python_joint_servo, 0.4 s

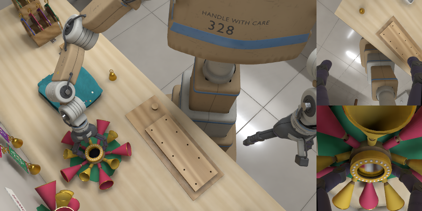R joints 4 47 -11 71 -53 -20 -58, 358 -460 39, 33 19 -92, -50 87 0, 61, tips 0 -37 145, 0 41 145. L joints 124 2 -110 83 -76 36 -101, 400 91 426, 0 0 -100, 0 -100 0, 126, tips 0 75 146, 0 -74 147. Torso joints 633. Base. Camera 658 -201 1130, -43 -2 -90, -9 100 2
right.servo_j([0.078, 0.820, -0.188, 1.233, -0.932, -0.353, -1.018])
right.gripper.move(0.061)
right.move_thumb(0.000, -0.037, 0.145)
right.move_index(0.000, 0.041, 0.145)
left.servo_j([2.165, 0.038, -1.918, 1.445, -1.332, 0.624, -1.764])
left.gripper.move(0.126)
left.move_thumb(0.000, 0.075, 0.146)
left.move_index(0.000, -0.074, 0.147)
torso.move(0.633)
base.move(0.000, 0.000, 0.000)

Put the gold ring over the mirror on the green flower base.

right.servo_j([0.071, 0.827, -0.181, 1.252, -0.941, -0.355, -1.004])
right.gripper.move(0.046)
right.move_thumb(0.000, 0.004, 0.129)
right.move_index(0.000, -0.019, 0.117)
